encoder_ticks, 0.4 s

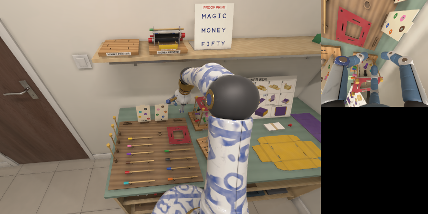R joints 1 25 3 94 -2 45 6, 608 18 1020, 29 1 -96, 96 -4 29, 36, tips 0 -26 147, 22 13 147, -23 13 147. Torso joints 534. Base. Head -2 43. Camera 23 150 1564, 73 -2 -68, -3 -100 0
2057,2332,2087,3116,2024,2555,2114,36,0,-26,147,22,13,147,-23,13,147,534,0,0,2048,2030,2538

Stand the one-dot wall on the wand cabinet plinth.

2060,2331,2087,3116,2026,2555,2112,36,0,-26,147,22,12,147,-23,12,146,534,-2,49,2048,2030,2538
